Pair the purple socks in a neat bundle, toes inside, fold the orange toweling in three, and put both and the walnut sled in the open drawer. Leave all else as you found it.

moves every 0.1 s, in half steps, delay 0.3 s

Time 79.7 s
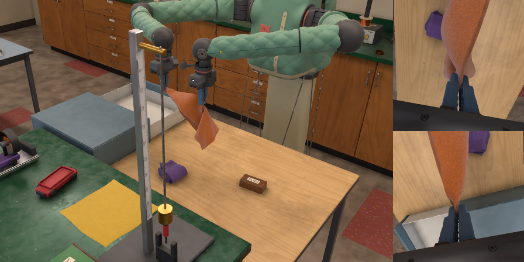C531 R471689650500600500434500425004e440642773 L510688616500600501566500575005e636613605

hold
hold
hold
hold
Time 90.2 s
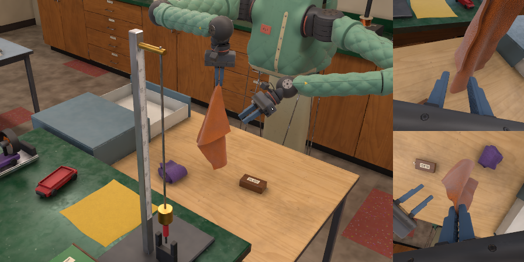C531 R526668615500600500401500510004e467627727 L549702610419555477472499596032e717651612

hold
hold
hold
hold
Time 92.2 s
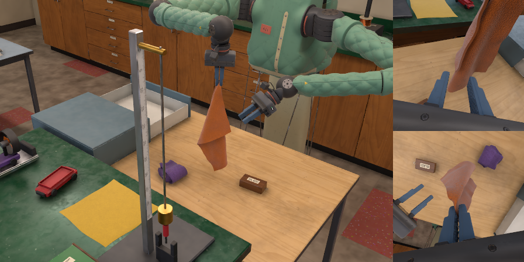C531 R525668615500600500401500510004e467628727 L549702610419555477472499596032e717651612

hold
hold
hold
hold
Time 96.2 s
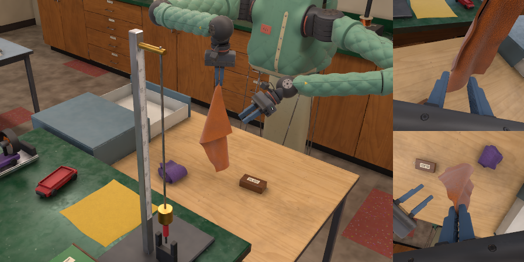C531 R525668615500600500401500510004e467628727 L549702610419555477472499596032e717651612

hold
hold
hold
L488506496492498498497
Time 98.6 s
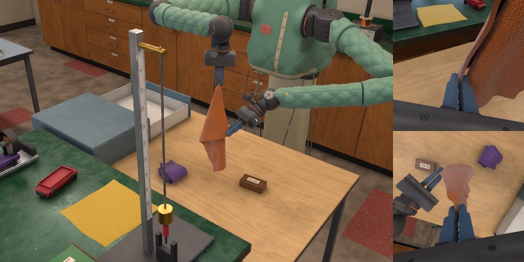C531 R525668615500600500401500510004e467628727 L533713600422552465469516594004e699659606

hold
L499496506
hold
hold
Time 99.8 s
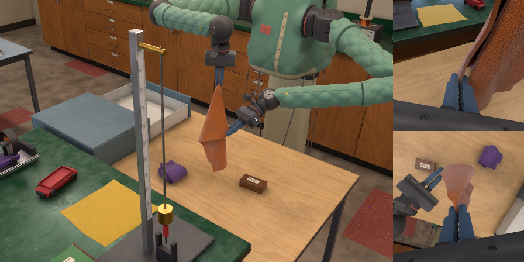C531 R525668615500600500401500510004e467628727 L533713600422552465469516594004e699659606

hold
hold
hold
hold
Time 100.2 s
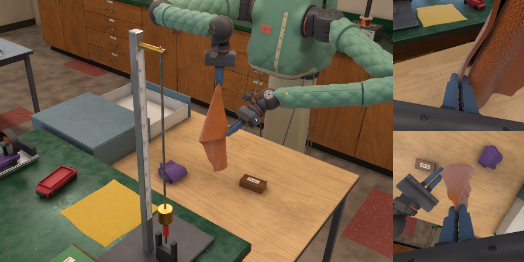C531 R525668615500600500401500510004e467628727 L533713600422552465469516594004e699659606

hold
hold
hold
hold
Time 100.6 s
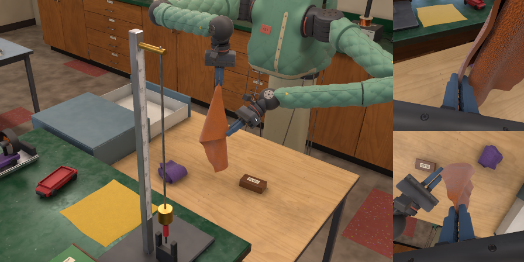C531 R525668615500600500401500510004e467628727 L533713600422552465469516594004e699659606

hold
hold
hold
hold
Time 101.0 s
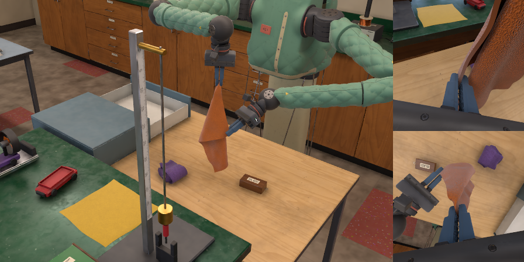C531 R525668615500600500401500510004e467628727 L533713600422552465469516594004e699659606

hold
hold
hold
hold
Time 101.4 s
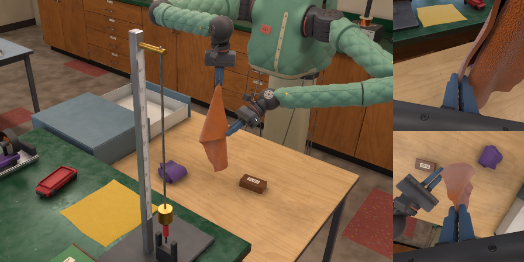C531 R525668615500600500401500510004e467628727 L533713600422552465469516594004e699659606

hold
hold
hold
hold
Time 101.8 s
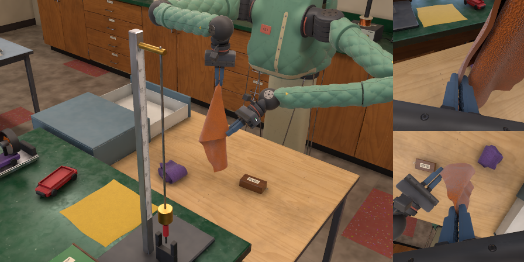C531 R525668615500600500401500510004e467628727 L533713600422552465469516594004e699659606

hold
hold
hold
hold
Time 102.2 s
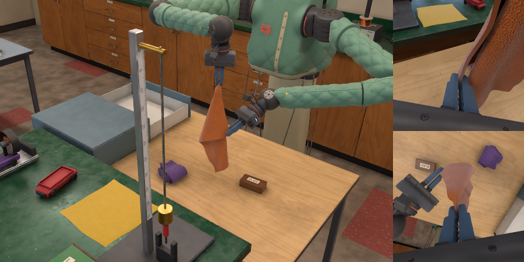C531 R525668615500600500401500510004e467628727 L533713600422552465469516594004e699659606

hold
hold
hold
hold
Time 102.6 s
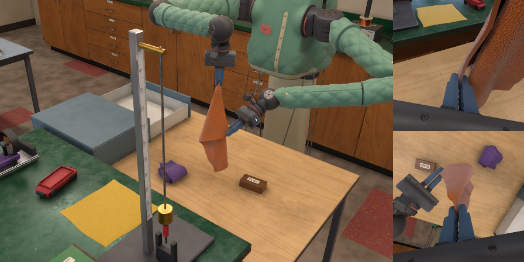C531 R525668615500600500401500510004e467628727 L533713600422552465469516594004e699659606

R471496522500488500500 L491482508499510488500
R441496542500474500500 L483466514501520476500
R428494550499470498500 L477458516500524471500
R429496552500468500500e465512545 L478460517499524469500
R434500549500468500500e470506542 L483462514497522471500
R438502544500468500500 L486462512498524472500
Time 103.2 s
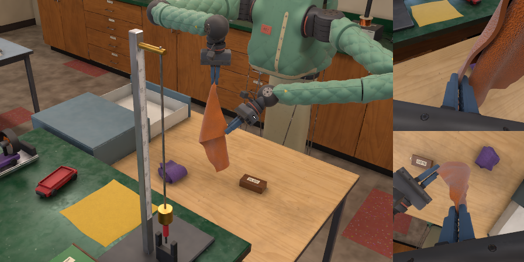C531 R517668620500600500400500498004e460629736 L531709601426561472480519596004e694648604

R440506543500468500500 L487466513500524471500
R438512541500470500500 L483464514499524469500
R446516538500474500500 L479470516499522469500e425454492
R453516534501476502500 L476470518499524469500e423458493
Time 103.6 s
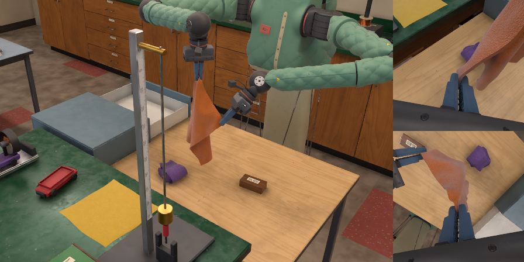C531 R501669631501600500404501471004e452631747 L527700604438577485504523597004e685634602

R459518529501478502500 L479476519498522472500e427468496
R461522528500478500500 L481478518498522472500
R463522527498478501500 L479480519498522472500
R462522525498478501500 L477482520498522472500
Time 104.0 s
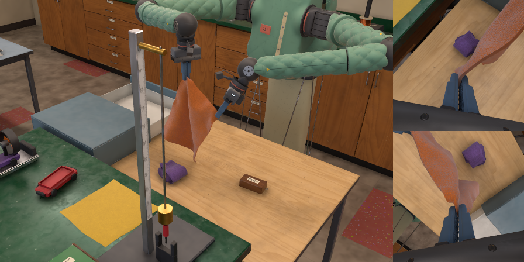C531 R491672637500600500410500456004e447634756 L523695606453588492524521595004e672624601

R462528525500478500500 L476484521498522472500
R462530525500480500500e490520521 L476484521499522474500e442496500
R463530524500480500500e492518520 L477486523499522474500e412484508
R463526524500478500500 L478488522497522471500
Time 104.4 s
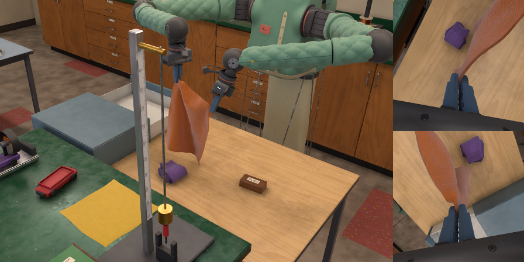C531 R483678643500600500419500442004e443638764 L518692610471596498543515589004e657618602

R464528526500478500500 L476484521497522471500
R464526526498480501500 L477484520499520474500
R479516516498488501500 L486490512500512486500
hold
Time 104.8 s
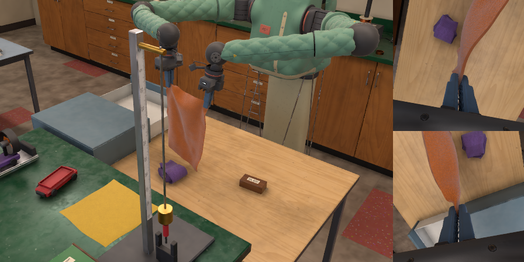C531 R474686648500600500430500428004e441641771 L512689614493600500561504579004e641613604

L506498501499500498500
hold
L503496501
hold
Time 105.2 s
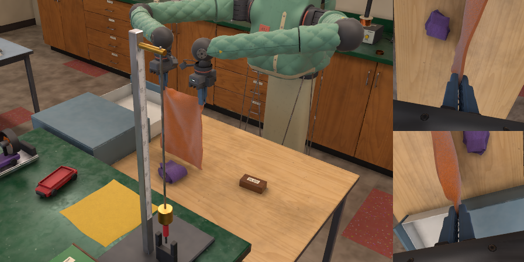C531 R470689650500600499434500425004e440642773 L510688616500600500566500575004e636612606

hold
L501498502
L503500501
hold
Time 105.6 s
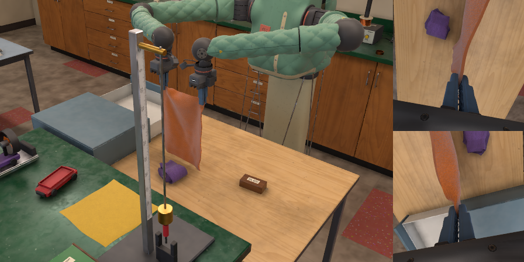C531 R471689650500600500434500425004e440642773 L510688616501600500566500576004e635612606

hold
L503496501
hold
hold
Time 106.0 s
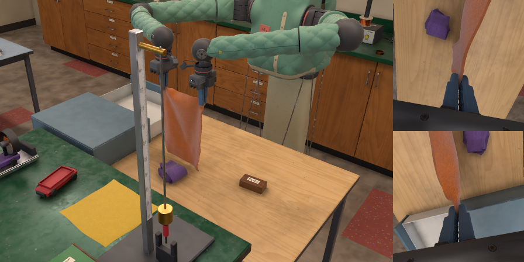C531 R471689650500600500434500425004e440642773 L510689616501600500566500576004e635612606

hold
hold
hold
hold
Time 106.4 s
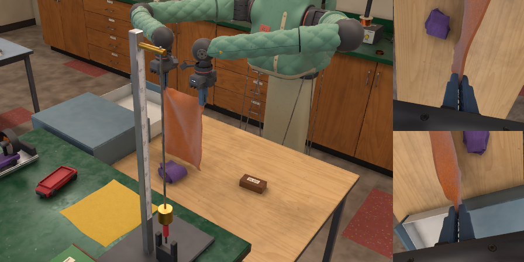C531 R471689650500600500434500425004e440642773 L510688615501600500566500576004e636612606

hold
hold
hold
hold
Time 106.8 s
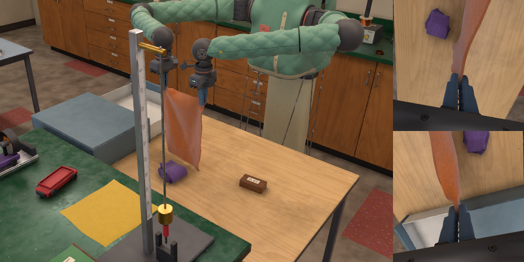C531 R471689650500600500434500425004e440642773 L510688615501600500566500576004e636612606

hold
hold
hold
hold
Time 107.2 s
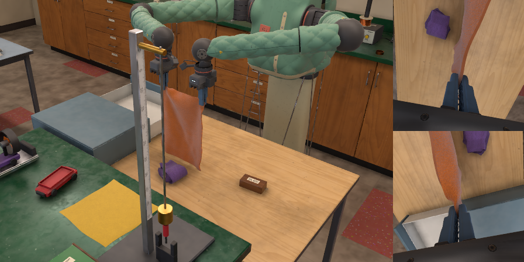C531 R471689650500600500434500425004e440642773 L510688615501600500566500576004e636612606

hold
hold
hold
hold
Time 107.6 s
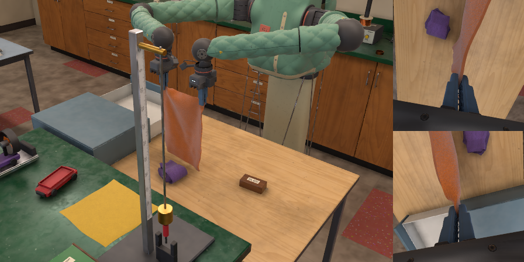C531 R471689650500600500434500425004e440642773 L510688615501600500566500576004e636612606

hold
hold
hold
hold
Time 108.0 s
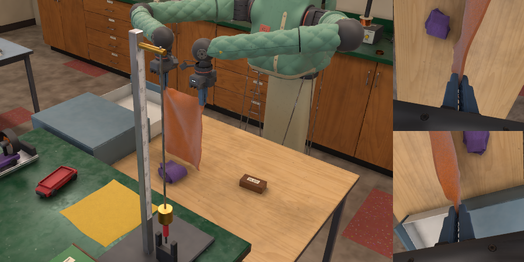C531 R471689650500600500434500425004e440642773 L510688615501600500566500576004e636612606

hold
hold
hold
hold
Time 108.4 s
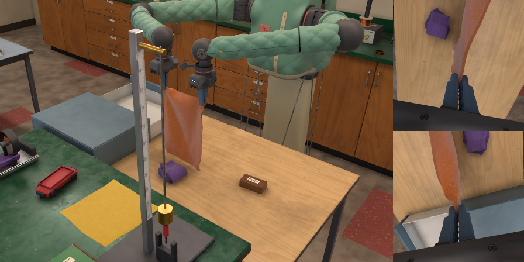C531 R471689650500600500434500425004e440642773 L510688615501600500566500576004e636612606

hold
hold
hold
hold
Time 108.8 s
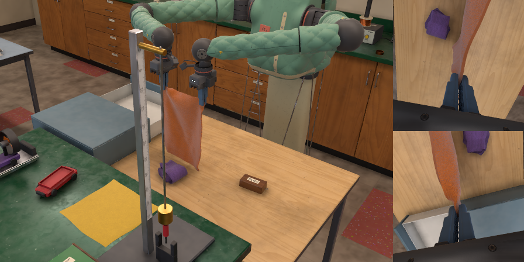C531 R471689650500600500434500425004e440642773 L510688615501600500566500576004e636612606

hold
R521528524502498499500 L521528524
R541558547 L541558547501500502500e513528491
R549572556 L550574558
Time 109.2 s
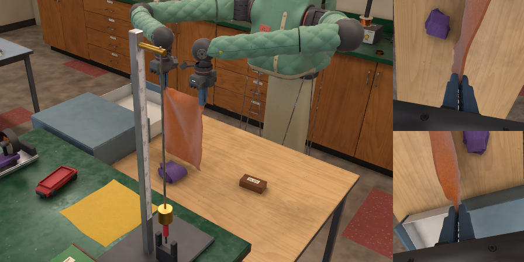C531 R471689650500600500434500425004e440642773 L510688615501600500566500576004e636612606

R548566554e496536519 L548566554
R547570556e495538525 L548572554
R545572554e497542521 L547574553
R543570551e499544517 L544572552
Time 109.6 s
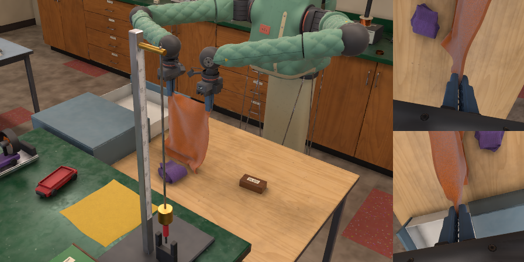C531 R481705662500600500434500425004e438649780 L521705628500600500566500576004e641617604

R546572551e499540517 L545574554
R545574554 L545574554
R545572554 L545574554
R547568553 L545572554e495540496
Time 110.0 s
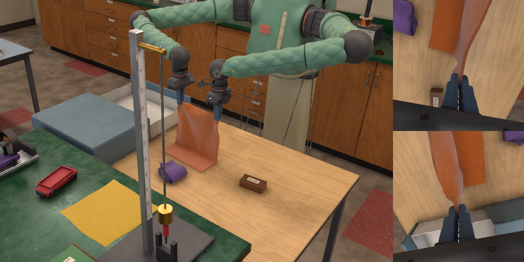C531 R490719672500600500434500425004e437657787 L530720637500600500566500576004e645624602

R547568553 L545568554e493536497
R548566557 L548566557e498542497
R548562557 L549560559e496544498
R548552557 L549552559e496538498
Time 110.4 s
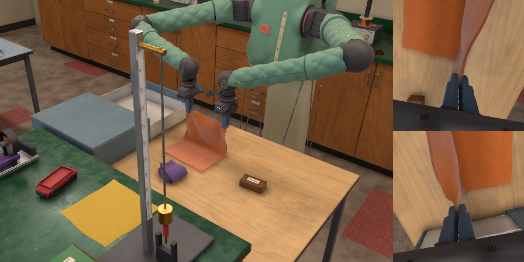C531 R500735683500600500434500425004e437665792 L539736649500600500565500576004e646631601

R550548558 L550548558e499536498
R550544558 L552546559e499536498
R552544559 L553542561e499538498
R549536559e504518507 L550536560e497536499
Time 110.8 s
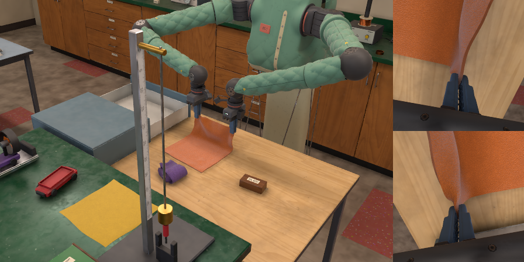C531 R512749697500600500434500424004e438672796 L552750663500600500565500576004e646638600

R553542561e507532514 L553542561e496542501
R550538558e511538517 L552540559e493542500
R545536554502498496500e509532513 L545534554502500499500e494538502
R519500521511498491500 L519500521509500492500e496504501
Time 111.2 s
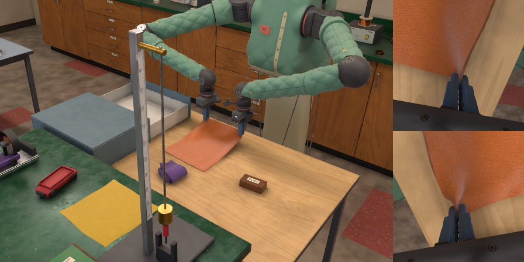C531 R521757708500600500434500425004e439679800 L561758674500600500565500576004e646646601

R488460486519500485500 L487460484519500485500
R470448462521500481500 L466448460522500483500
R466458456521500481500 L461456452522500483500
R461468452521500484500 L457468449521500484500
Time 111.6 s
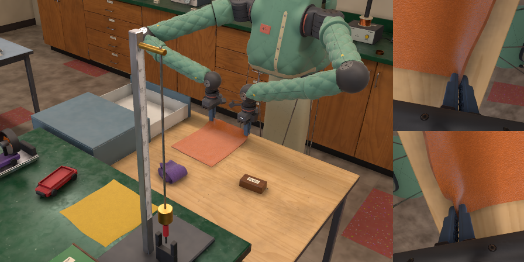C531 R525758713506600507435509425004e439680801 L565758679506600507565491575004e646647601

R458480448519500485500 L455480446519500485500
R457494449519498485500 L455494446519502485500e464510504
R458506451518500483500 L456506448518502483500
R459520453519500482500 L457518449518500483500
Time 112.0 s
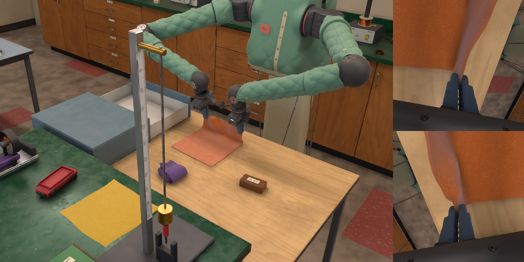C531 R516752702519596522437529428004e439676795 L555752667518596522563472572004e645644601

R464532457521500484500 L460530454519498485500
R470542462521500484500 L467542457521500484500
R479546473519500485500e524532446 L475548469519500482500e441556515
R488536486512500489500 L486536483512500489500
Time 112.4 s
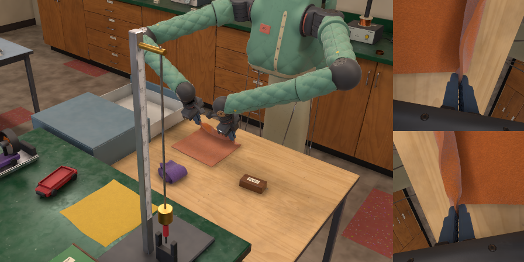C531 R507756692531588536443548433004e442679786 L545756656530589535558454567004e637650602

R495516496505500497526 L497516495503500498526
L504502502
hold
R503498501
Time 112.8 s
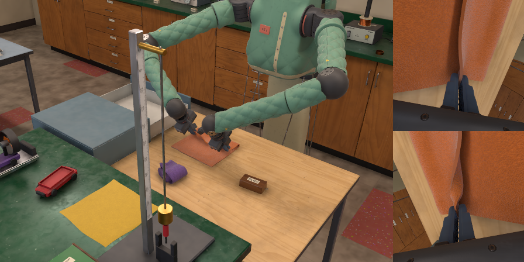C531 R503764687538581544447558438004e445684780 L541764651537582544554443562004e631657604

hold
hold
R497492499 L499494498
R484466484 L487466484
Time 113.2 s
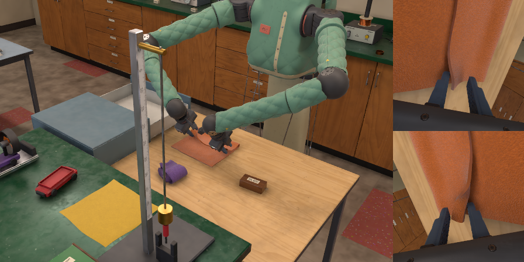C531 R504764688538581544447558438030e445684779 L542764652537582543554443562030e630657604

R472440468498500501503 L475440469498500501503
R471444464489500509503 L470442462490500507503e484470501
R475464469481500518503 L473462467481500515504e494466499
R473472470477500520500 L476474471476500521500e499470498
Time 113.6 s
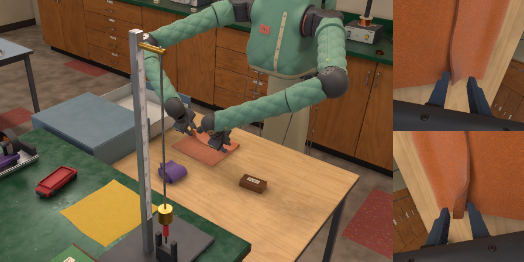C531 R499756683537583542446556437033e444681778 L538756647536583542555444563030e630654604

R470476469474500519500 L476476468474500522500e503470498
R471476467473500521500e494476499 L476476468476500521500
R471478467474500522504 L473476467476500521504
R470474465476500521500 L473474467474500522500
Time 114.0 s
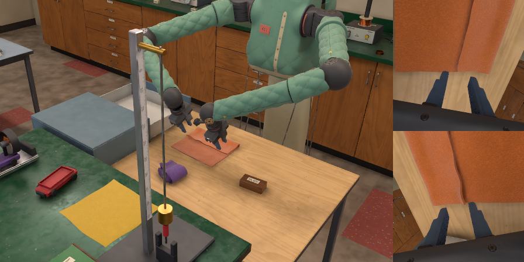C531 R494751677526592529440539430035e442675779 L533751641525592529561462570034e632645603

R471478467476500521500 L476478468474500522500
R471474467474500522500 L475472466474500522500
R473476470476500521500 L477474469477500520500
R483482482484500513500 L486484483486500512500
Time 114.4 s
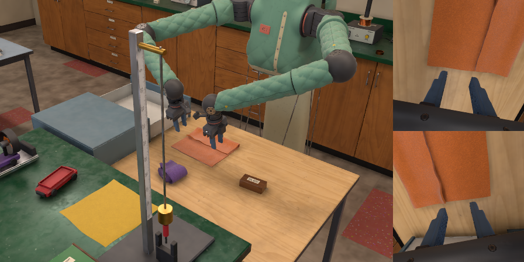C531 R487747669510599512436516425039e440669781 L527747633509599511565486575038e634638602

L497494495495500503503
hold
hold
hold
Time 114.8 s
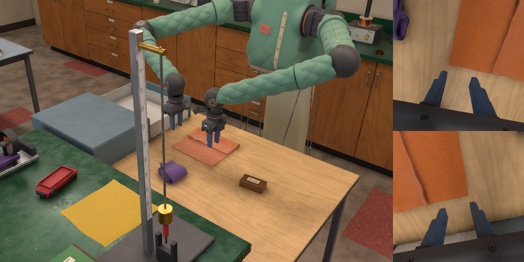C531 R483744665501600500435500424039e440667782 L523744629500600500566500575038e636635602

hold
hold
hold
hold
R503498501
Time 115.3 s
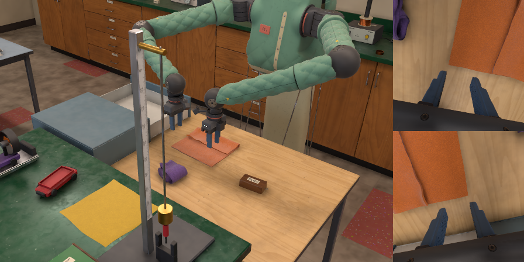C531 R483744665501600500435500424039e440667782 L523744629500600500566500575041e636635602

L504498502
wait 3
R500526500502502499500 L497526499
R496556498503502498500e512528478 L495556496502500499500e467544505
R495570496503500498500e515536476 L495570496505500497500e463550506
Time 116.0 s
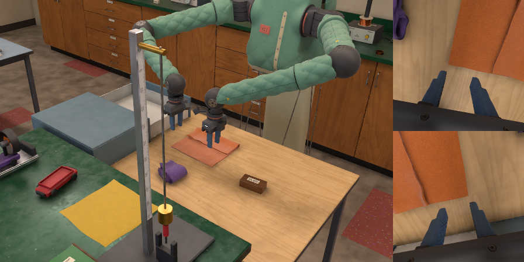C531 R483744665501600500435500424039e440667782 L524744629500600500566500575041e636635602

R494568494503500498500e515534476 L495568496e465550509
R498570497503502498500 L495568496502500496500
R498560497502502499500 L496562498502500496500
R500542500 L498540501
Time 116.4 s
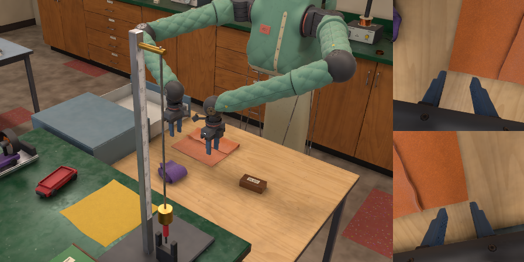C531 R482756664502600503434503425039e442673780 L522756628502600503566497575041e631643603

R501524502500500500492 L501524502500502500489
R503508505 L505508504
R508502509500500500481 L507502507498500501479
R508502509 L508502509
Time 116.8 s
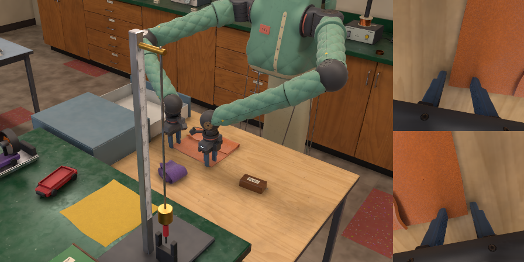C531 R481768663504600504434505425039e443678778 L521768627504600504566495575041e628650604

R507504507500500500490 L507502507500500500490
R508502509 L508502509
R507504510501500502495 L508504509500500500495
R509504511 L511502509500500500495e494504502
